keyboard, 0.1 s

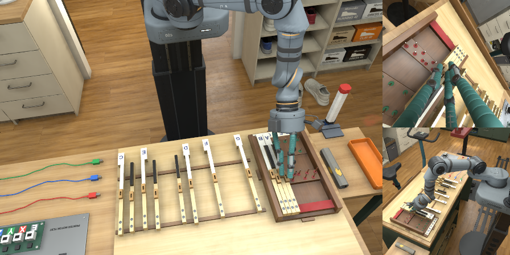R 251 796 458, 3 79 -61, 14 -61 -78, 20. Camera 893, -5 77 63, 100 7 0

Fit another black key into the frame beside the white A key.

> a11 r5 w5
